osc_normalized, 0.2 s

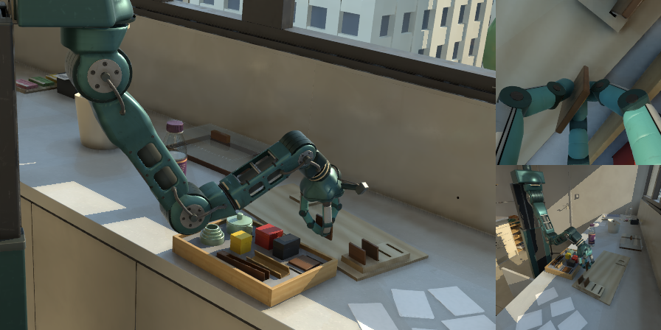R 602 61 931, 17 8 -98, -92 -35 -18, 3, tips 0 -13 153, 7 4 151, -7 4 151. Base. Camera -145 -1353 1663, 34 87 -35, 94 -34 7

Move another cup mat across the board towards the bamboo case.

[-0.002, 0.004, 0.068, 0.000, 0.000, 0.000, 1.00, 0.000, 0.000, 0.000, 0.000, 0.000, 0.000, 0.000, 0.000, 0.000, 0.000, 0.000, 0.000]
